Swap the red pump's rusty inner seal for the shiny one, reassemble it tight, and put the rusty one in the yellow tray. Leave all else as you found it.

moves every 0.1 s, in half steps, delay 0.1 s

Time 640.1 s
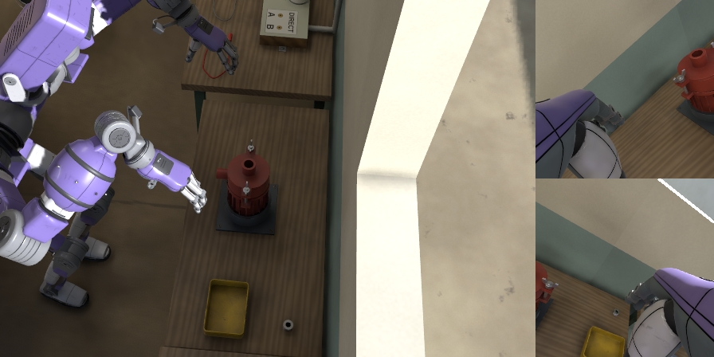C557 R464817444500600500596500471096t515488623i521606624m504606625r487607622e390806409 L477835552500600500404500529096t515512623i521394624m504394625r487393622e432825620

hold
Lm500502500
Li498500500m500519499r500511501
Li496500500m500544485r500542494
Li495500500m501555462r502563467
Lm502541456r503551448
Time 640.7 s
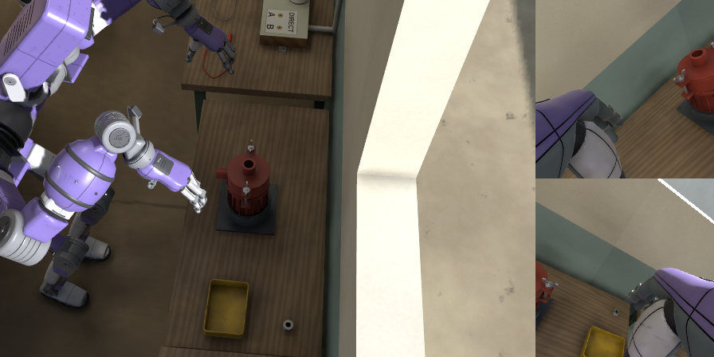C557 R464817444500600500596500471096t515488623i521606624m504606625r487607622e390806409 L477835552500600500404500529086t515512623i518395624m504428617r487423620e432825620

Li498500500m502518469r503524456
Lm501504487r501504478
Lm500501494r500500492
Lm500500495r500499496
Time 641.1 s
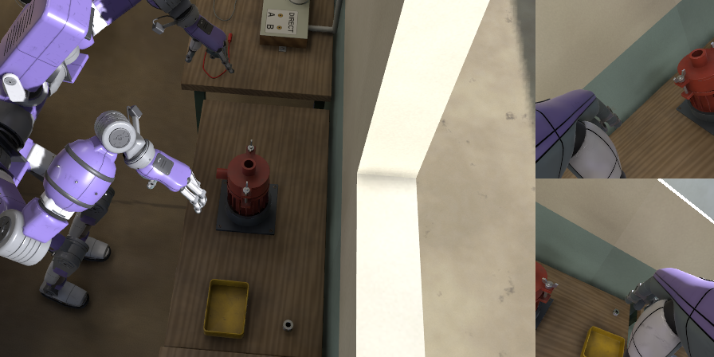C557 R464817444500600500596500471096t515488623i521606624m504606625r487607622e390806409 L477835552500600500404500529072t515512623i515395624m506456578r490461570e432825620

Rm500498500
Ri498500500m500481499r500489501
Ri496500500m500456485r500458494
Ri495500500m502445462r502437467
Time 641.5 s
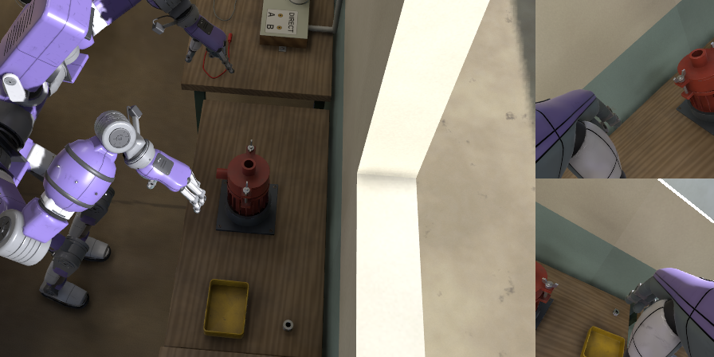C557 R464817444500600500596500471096t515488623i520606624m504594625r487599622e390806409 L477835552500600500404500529072t515512623i515394624m506456574r490460567e432825620

Rm502459456r503449447
Ri498500500m502482469r502478457
Rr501496479
Rm500499494r500499493
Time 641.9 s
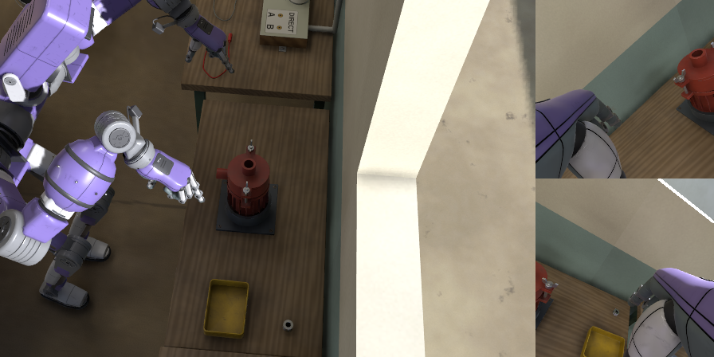C557 R464817444500600500596500471071t515488623i516605624m506544580r490540572e390806409 L477835552500600500404500529072t515512623i515394624m506456574r490460567e432825620

Rm500500495r500500495
B502498504
B506491513
B512483525
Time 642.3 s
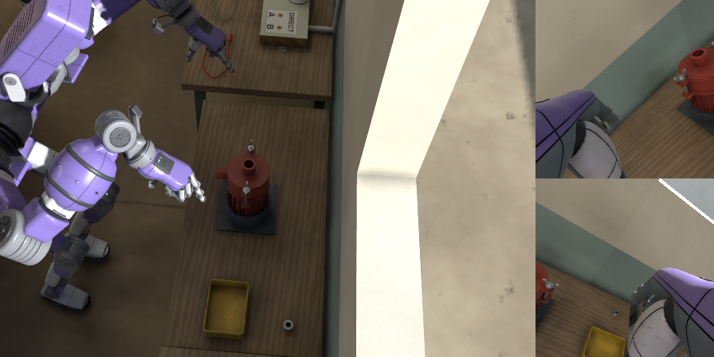C557 R465817445500600500596500472072t515488623i515605624m506544574r490540566e391806409 L477835552500600500404500528072t515512623i515394624m506456574r490460567e432825620

B517476535
B521472542
B522470545
B521472542
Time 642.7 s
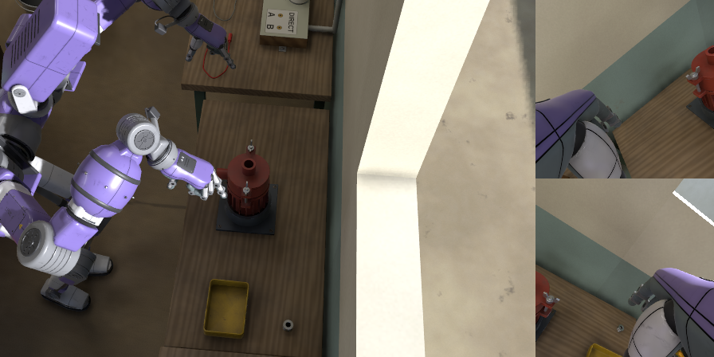C557 R478817446500600500599500483072t515488623i515605624m506544574r490540566e406806403 L478835554500600500401500517072t515512623i515394624m506456574r490460567e426825617

B518476537
B514482527
B507490515
hold
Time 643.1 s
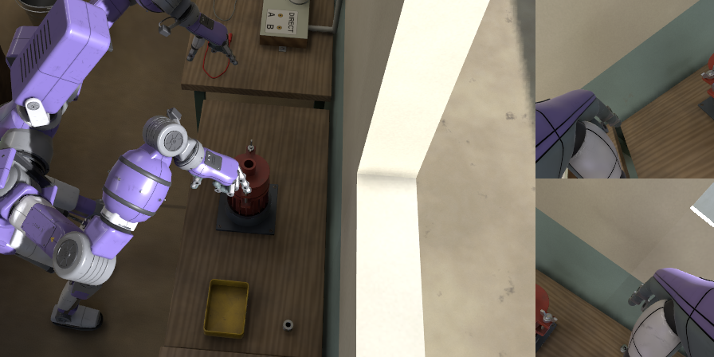C557 R489818448500600500600500493072t515488623i515605624m506544574r490540566e423806398 L479835556500600500400500507072t515512623i515394624m506456574r490460567e420825613

hold
hold
hold
hold
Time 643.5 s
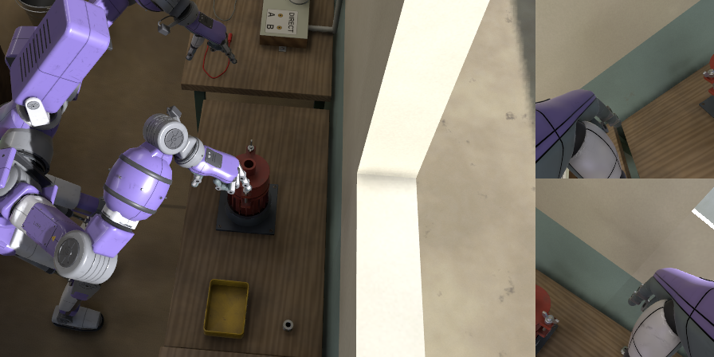C557 R489817449500600500600500493072t515488623i515605624m506544574r490540566e424806398 L478835557500600500400500507072t515512623i515394624m506456574r490460567e419825613

hold
hold
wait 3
R499502504504500499500
R498504512508500500500
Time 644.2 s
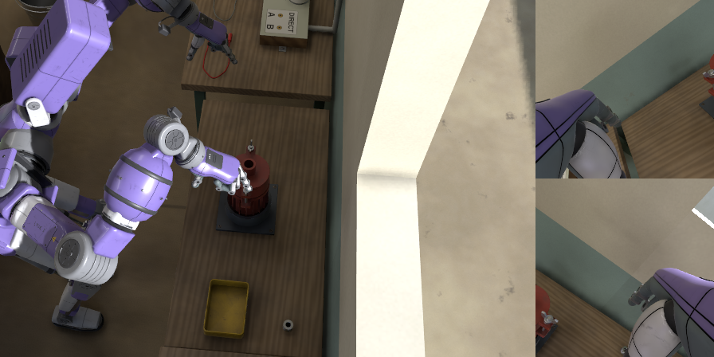C557 R489817448500600500600500493072t515488623i515605624m506544574r490540566e424806398 L479835556500600500400500507072t515512623i515394624m506456574r490460567e419825613

R498506520515498500500e495502494
R495508530523498501500e492502491
R493508538530500503500e491506489
R489508545536500505500e491512487
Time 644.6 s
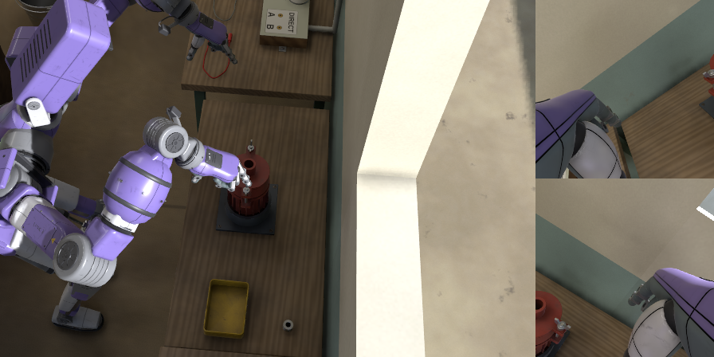C557 R488819453500599511600501494072t515488623i515605624m506544574r490540566e423807397 L479835556500600500400500507072t515512623i515394624m506456574r490460567e419825613

R484506552544500505500e488512484
R480502559553502510500e485514481
R475496563558504515500e483514480
R468488565565506520500e481514480
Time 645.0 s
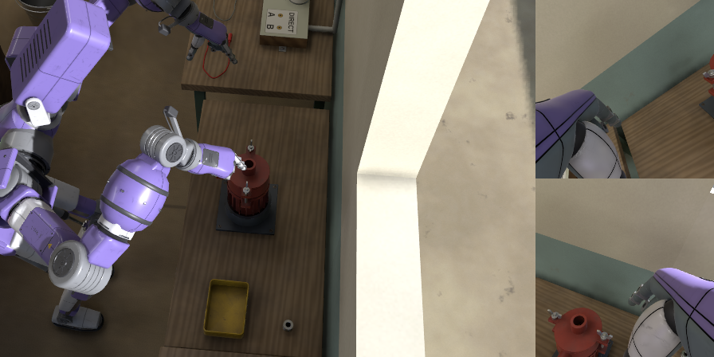C557 R485819465495591542600508494072t515488623i515605624m506544574r490540566e421809394 L479835556500600500400500507072t515512623i515394624m506456574r490460567e419825613

R464478564572508526500e478518477
R461466559579510534500e475522474
R462456551585512543500e473524473
R465444540587516549500e470520474
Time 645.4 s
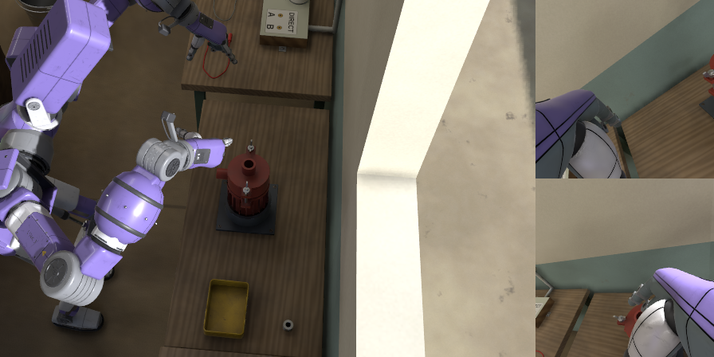C557 R477814481485555582596529498072t515488623i515606624m506544574r490540566e417813389 L479835556500600500400500507072t515512623i515394624m506456574r490460567e419825613

R471434527591518557500e468522474
R481428509597518567500e464522473
R494430484598518571500e464524474
R511436464600520578500e465526477
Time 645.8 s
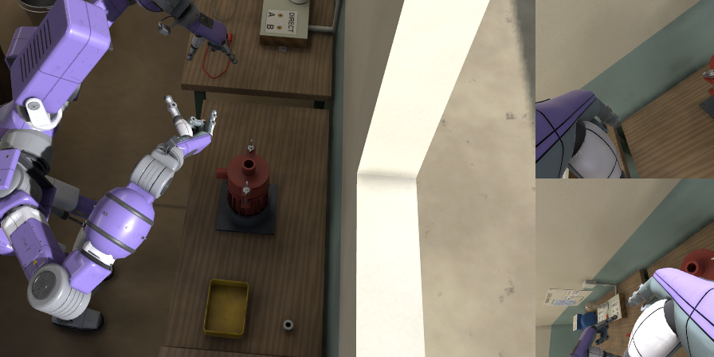C557 R471797488488485598577562518072t515488623i515606624m506544574r490540566e410817384 L479835556500600500400500507072t515512623i515394624m506456574r490460567e419825613

R526446447599520580500e467522479
R540446445598518576500
R555444456594518562500
R572452468586520553500e544512520
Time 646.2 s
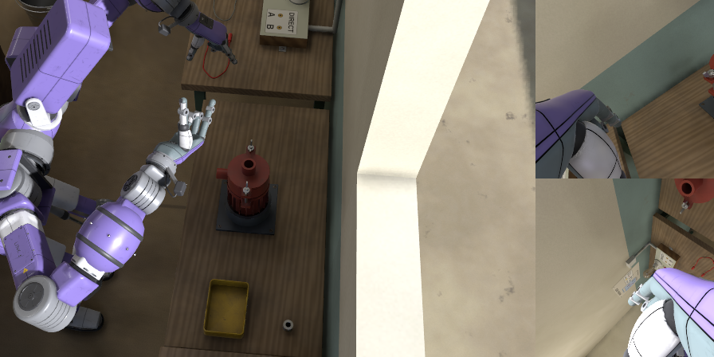C557 R477782477528427562542568560072t515488623i515606624m506544574r490540566e404821380 L479835556500600500400500507072t515512623i515394624m506456574r490460567e419825613

R583476473578522553500e558514528
R586510472568526558500e557514532
R581544474559528566500e558522536
R572578484551526572500e555524538
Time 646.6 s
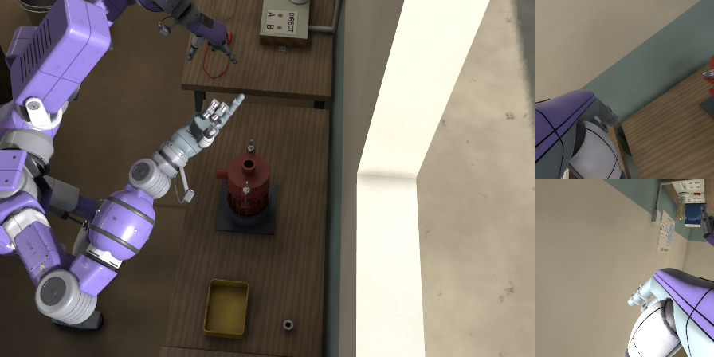C557 R496777468567426509532539586072t515488623i515606624m506544574r490540566e414823385 L479835556500600500400500507072t515512623i515394624m506456574r490460567e419824613

R556604494541524577500e551524538
R538622493542524584500e543522536
R520624477558524591500e528516525
R503608461573530589500e512510510
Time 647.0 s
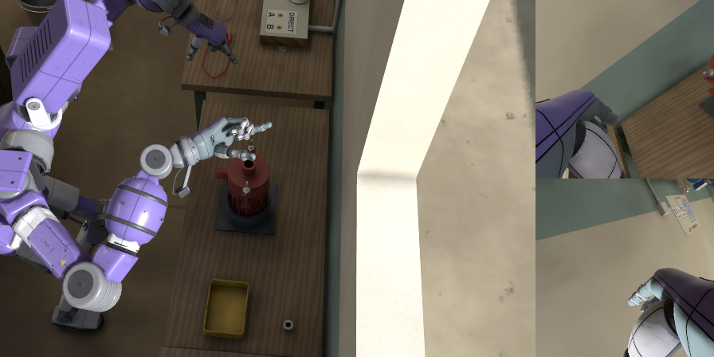C557 R509800464594477475530526592072t515488623i515606624m506544574r490540566e425829393 L479835556500600500400500507072t515512623i515394624m506456574r490460567e419825613

R490584457577534578500e503504503
R480568463575538569500e500500500
R473558471569538563500e500502500
R467548478562538558500e500502500
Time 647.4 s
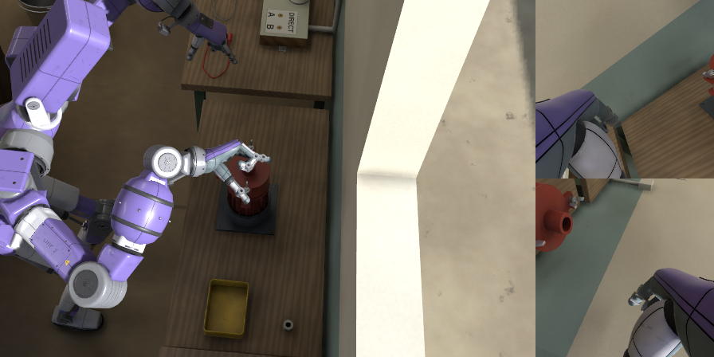C557 R507823455578550462546496589072t515488623i515606624m506544574r490540566e426830394 L479835556500600500400500507072t515512623i515394624m506456574r490460567e419825613

R463540485555536554500e497500497
R463530491548534548500
R464524493541532544500
R466518496534528540500
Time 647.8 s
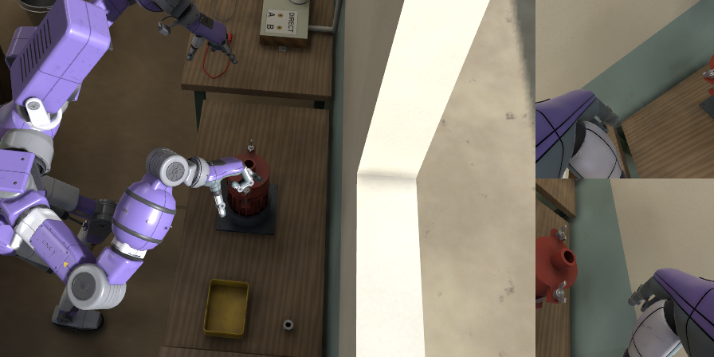C557 R498833452540588476572486568072t515488623i515606624m506544574r490540566e426831394 L479835556500600500400500507072t515512623i515394624m506456574r490460567e419825613

R468512496529524534500
R471508498524522530500
R477506499518518524500
R481504501513514519500
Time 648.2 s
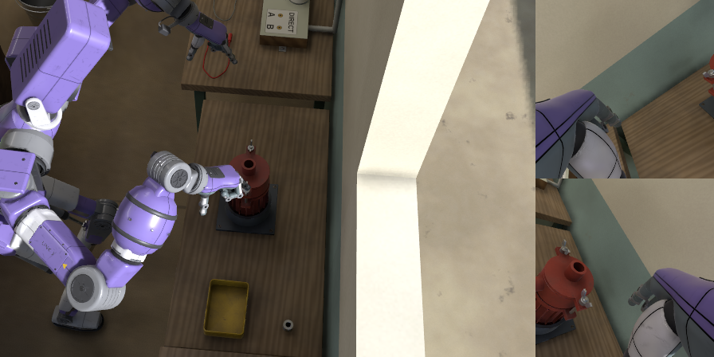C557 R490837451512599493586494550072t515488623i515606624m506544574r490540566e425831393 L479835556500600500400500507072t515512623i515394624m506456574r490460567e419825613

R485502500511510514500
R492502498506506508500
hold
hold
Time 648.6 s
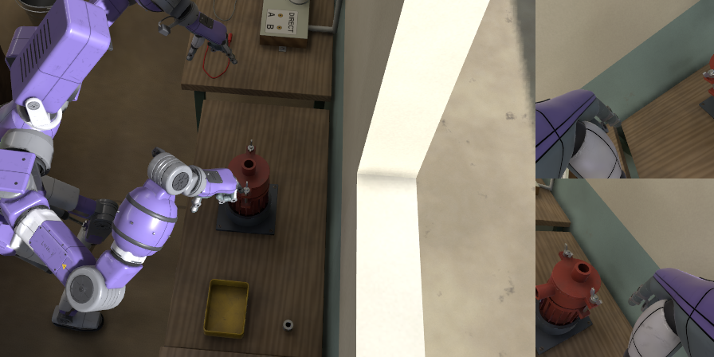C557 R486837452501600500590499543072t515488623i515606624m506544574r490540566e425831393 L479835556500600500400500507072t515512623i515394624m506456574r490460567e419825613

R508508523t500502500i500499500 L506502481500506500500t500498500i500501500
R515518546499498502500t500507502i500493502 L513506458500512500500t500493502i500507502
R524538566t500512501i500489501 L522510435500520500500t500488501i500511501
R527556569t500515501i500485501 L526512420500524500500t500485501i500515501
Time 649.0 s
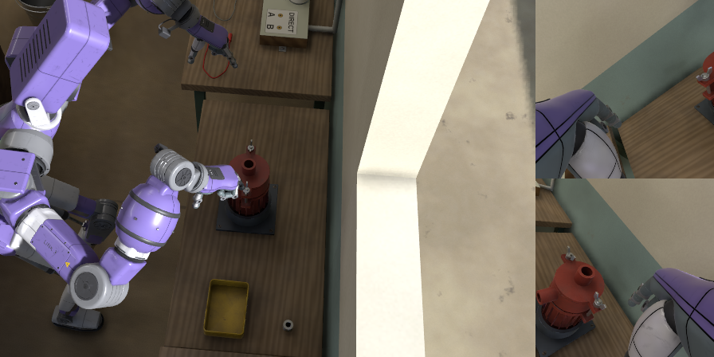C557 R487839456500600500590500543068t515490624i516603624m506544574r490540566e428832396 L480835552500600500401500511068t515510624i515397624m506456574r490460567e422825611

R517570549i500488500 L527514410500526500500i500512500
R508570523t500510500i500488500 L526514406500528500500t500490500i500512500
R502558507t500512500i500488500 L526514406498530499500t500488500i500512500e552502447
R500540500t500512500i500488500e490516491 L528518408498532499500t500488500i500512500e545502449
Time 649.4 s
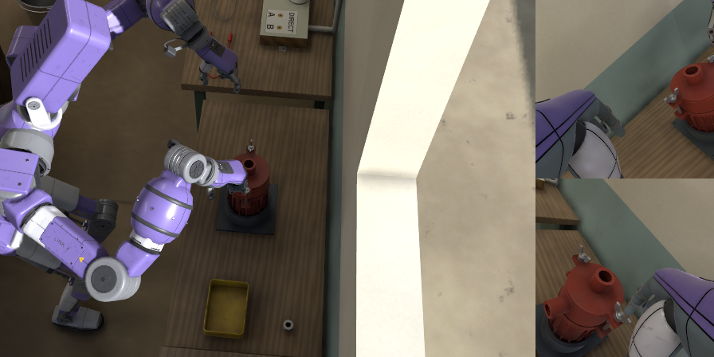C557 R491853467499600500590501544044t515506625i516586625m506544574r490540566e432838401 L486838534499600500405499530044t515494625i516414625m506456574r490460567e435825601

R500520500t500510500i500495500 L525520418499532498500t500490500i500505500
Rt500502500i500496500 L523524425499530498500t500498500i500504500
Rt500502500 L521536429500522500500t500499500
Rt500501499i500496499 L520548435500512500500t500499499i500504499r500500499
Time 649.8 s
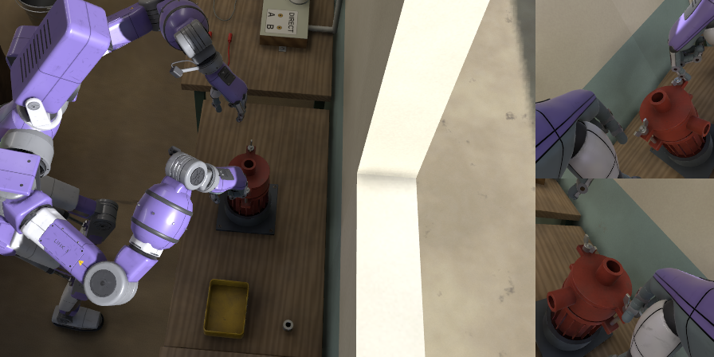C557 R491858467500600500590501544027t515518625i516576626m506543574r490540566e431841400 L491842515500600500414500552027t515482625i516424626m506456574r490460567e444827590

Rt500509498i500489498m500500498r500500498 L513558456t500490498i500511498m500500498r500500497
Rt500501500i499500500m500500501r501500500 L505556485t500498500i500501500m500500501r500500499
Rm500500501r500500501 L501546498i500497501m500500501r500500501
Rr500500501 L499532502
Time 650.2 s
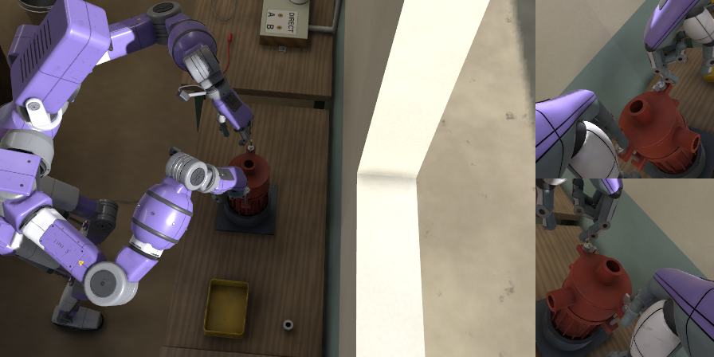C557 R491858467499600500590501544019t515523624i515569624m506543573r490540565e431841400 L494854506500600500417500556018t515477624i516432624m506457573r490460565e447833585

L500516500t500502500i499497500
Ri500501500
hold
hold
